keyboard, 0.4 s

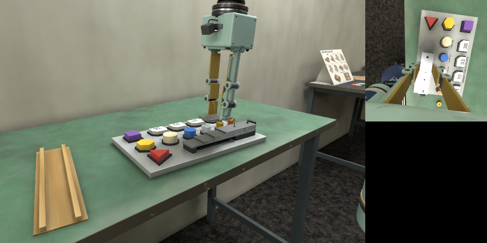R 99 184 681, -8 100 -5, -54 0 84, 43. Base. Camera 1153, 0 31 95, 100 0 0

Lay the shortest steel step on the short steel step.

> d66 f3 w47 i1 q1 l2 x12
